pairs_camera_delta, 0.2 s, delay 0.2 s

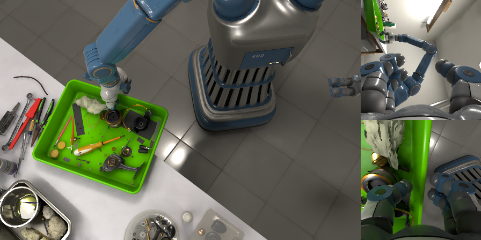R -201 -82 918, 1 31 95, 32 -90 29, 24, tips 0 -24 116, 15 23 117, -15 23 117. L 457 -103 773, -93 2 -36, 35 -18 -92, 46, tips 0 35 116, 15 -34 117, -15 -34 117. Camera 901, 0 -31 -95

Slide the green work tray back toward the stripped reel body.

R: position x=+0 y=+0 z=+0 grip=-12 thumb thumb_x=+0 thumb_y=+7 thumb_z=+0 index index_x=+0 index_y=-6 index_z=+0 middle middle_x=+0 middle_y=-5 middle_z=+0 | L: grip=+1 thumb thumb_x=+0 thumb_y=+0 thumb_z=+0 index index_x=+0 index_y=+0 index_z=+0 middle middle_x=+0 middle_y=+0 middle_z=+0
